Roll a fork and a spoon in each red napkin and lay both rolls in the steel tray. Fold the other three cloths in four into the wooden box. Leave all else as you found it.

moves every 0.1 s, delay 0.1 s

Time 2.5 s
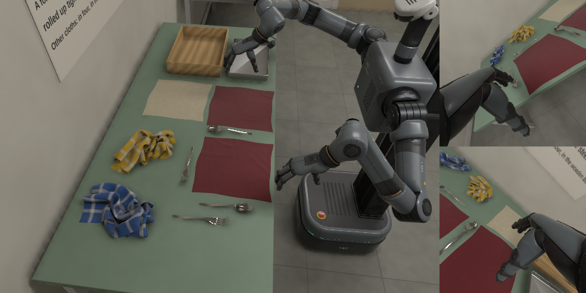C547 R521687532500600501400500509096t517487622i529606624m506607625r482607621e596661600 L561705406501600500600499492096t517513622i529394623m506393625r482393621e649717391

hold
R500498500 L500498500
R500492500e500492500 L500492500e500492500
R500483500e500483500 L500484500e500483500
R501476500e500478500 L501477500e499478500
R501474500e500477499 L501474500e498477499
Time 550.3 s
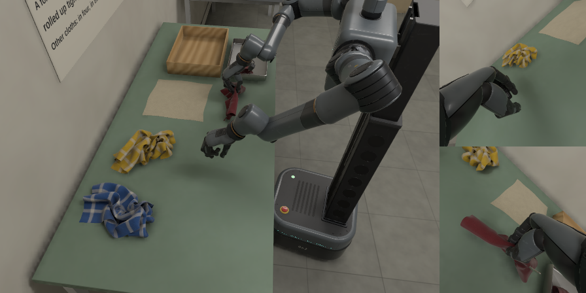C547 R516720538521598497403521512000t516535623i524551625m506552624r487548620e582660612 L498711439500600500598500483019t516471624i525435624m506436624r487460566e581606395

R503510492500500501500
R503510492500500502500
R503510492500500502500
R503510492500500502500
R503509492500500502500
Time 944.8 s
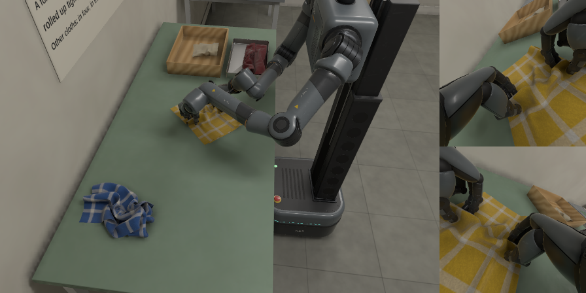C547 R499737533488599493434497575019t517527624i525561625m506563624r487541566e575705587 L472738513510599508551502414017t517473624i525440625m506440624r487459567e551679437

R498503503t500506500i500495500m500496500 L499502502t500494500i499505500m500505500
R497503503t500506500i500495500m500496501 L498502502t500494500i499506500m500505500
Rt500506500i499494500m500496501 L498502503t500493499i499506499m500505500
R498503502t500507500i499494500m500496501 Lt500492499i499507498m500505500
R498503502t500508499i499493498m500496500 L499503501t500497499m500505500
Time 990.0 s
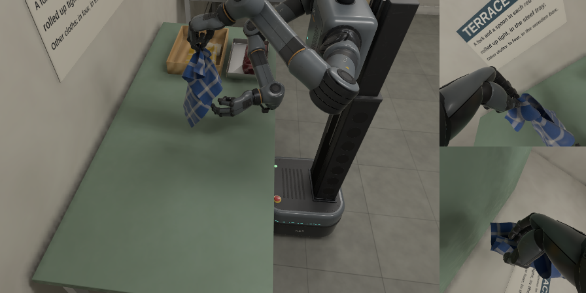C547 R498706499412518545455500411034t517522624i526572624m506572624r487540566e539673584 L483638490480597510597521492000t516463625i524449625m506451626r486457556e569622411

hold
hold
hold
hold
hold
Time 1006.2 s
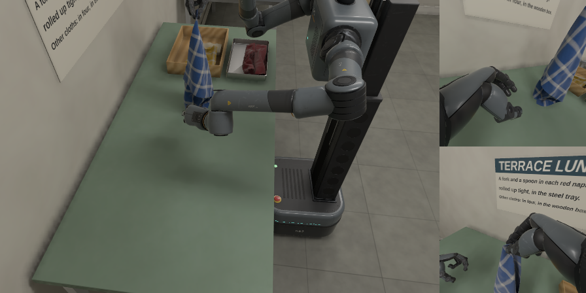C547 R478631531486581442402482499000t517539625i524553625m506549625r486543556e539674598 L483696472514571569596506474035t517479623i526428624m506428625r487459567e576625409

hold
hold
hold
hold
hold
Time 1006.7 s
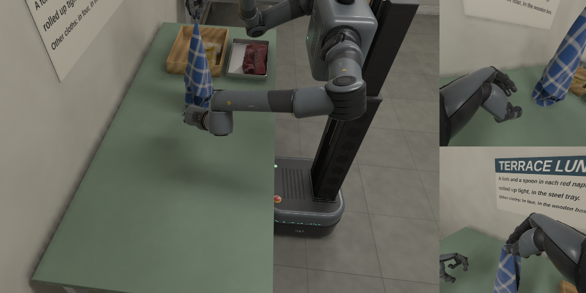C547 R478631531486581443402482499000t517539625i524553625m506549625r486543556e539674598 L483696472514571569596506474035t517479623i526428624m506428625r487459567e576625409

hold
hold
hold
hold
hold
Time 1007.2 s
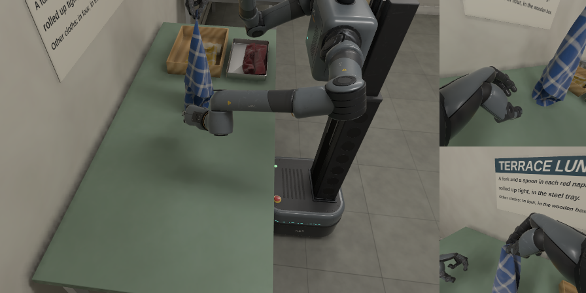C547 R478631531486581443402482499000t517539625i524553625m506549625r486543556e539674598 L483696472514571569596506474035t517479623i526428624m506428625r487459567e576625409

hold
hold
hold
hold
hold
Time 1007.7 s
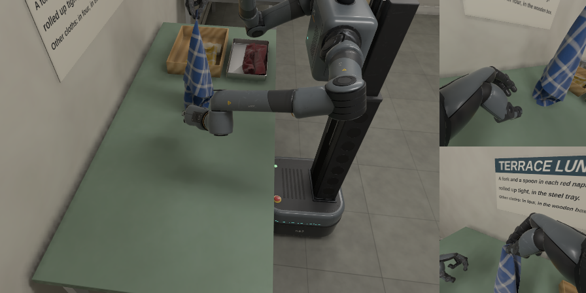C547 R478631531486581443402482499000t517539625i524553625m506549625r486543556e539674598 L483696472514571569596506474035t517479623i526428624m506428625r487459567e576625409

hold
hold
hold
hold
hold
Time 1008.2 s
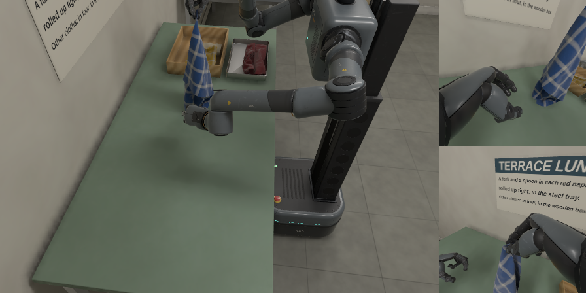C547 R478631531486581443402482499000t517539625i524553625m506549625r486543556e539674598 L483696472514571569596506474035t517479623i526428624m506428625r487459567e576625409

hold
hold
hold
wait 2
R501498500500498500500 L501499500501500499500
R501496500500495500500
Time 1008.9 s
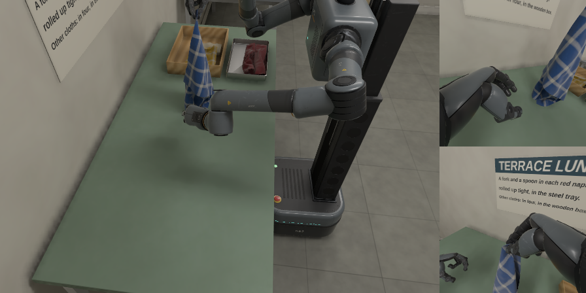C547 R478631531486581443402482499000t517539625i524553625m506549625r486543556e539674598 L483696472514571569596506474035t517479623i526428624m506428625r487459567e576625409

R501495501501491501500 L501498501501499499500
R501494501501489501500 L501498501502499499500
R501493501501488501500 L501498501503500500500
R501493501501487501500 L501498500503500500500
R500493501501488501500 L500497500502499499500
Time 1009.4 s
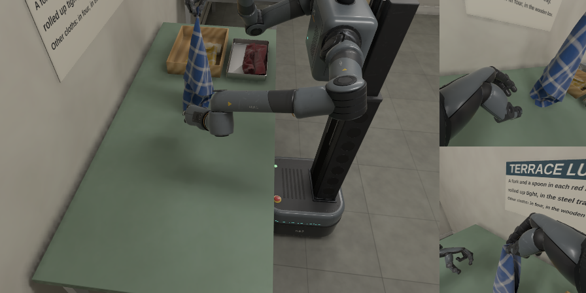C547 R479628531496582442404481481000t517539625i524553625m506549625r486543556e538671598 L484695472515568572597505475035t517479623i526428624m506428625r487459567e576625409

R501493500501488502500 L500497500502499499500
R501493500501488502500 L501498501502500499500
R501493501501488501500 L501498501502500499500
R501494501501487501500 L501498501503499499500
R501493501501488501500 L501498500503499499500
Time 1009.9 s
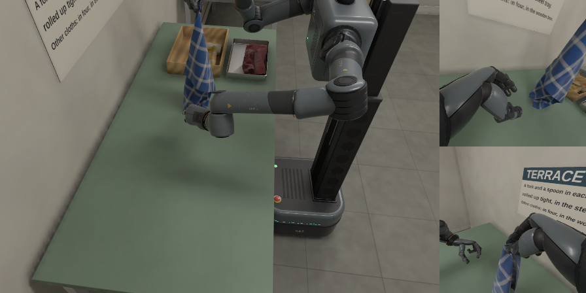C547 R480625532506583444410480461000t517539625i524553625m506549625r486543556e536667598 L484694473515565574597504476035t517479623i526428624m506428625r487459567e576625409

R501493500501488501500 L501498500502500499500
R501493500501488501500 L501498501502500499500
R501495501502488501500 L501498501503500499500
R501495501501488502500 L501497501503499499500
R502495501501488502500 L502498501502499499500
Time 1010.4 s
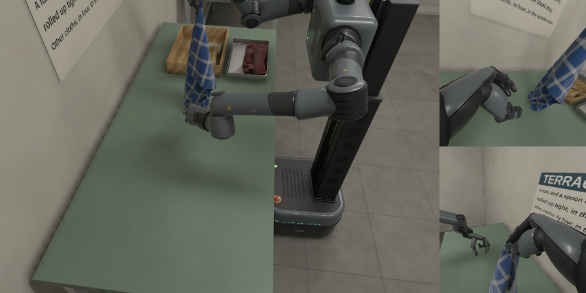C547 R481621532517585449424479439000t517539625i524553625m506549625r486543556e533661597 L484692473516560578597504478035t517479623i526428624m506428625r487459567e577626408

R503496501501488502500 L502498501502500499500
R502497501501488502500 L501498501502500499500
R502497500501487502500e496487503 L501498501502499499500
R502497501501487502500e497485509 L501498502503499499500
R502497502501488502500 L501498502
